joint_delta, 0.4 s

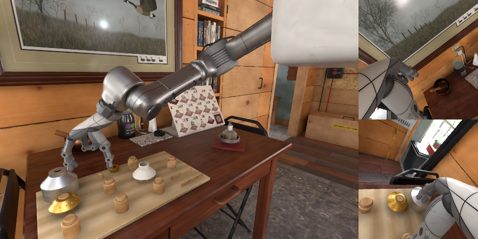R joints 68 7 -95 91 29 -55 71, 507 238 115, -1 -1 -100, 67 74 -2, 85, tips 10 0 134, 26 101 135, 7 102 135, -11 43 71. L joints 81 57 -39 113 70 -105 65, 647 194 603, 0 0 -100, -100 0 0, 104, tips 9 10 133, 25 -112 135, 7 -113 135, -11 -113 131. Torso joints 816. Camera 25 315 351, 76 -60 -25, -62 -79 0

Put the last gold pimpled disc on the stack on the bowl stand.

R499390482331537597427501t500500500i500500500m500500500r500500500 L501498499500499500501500
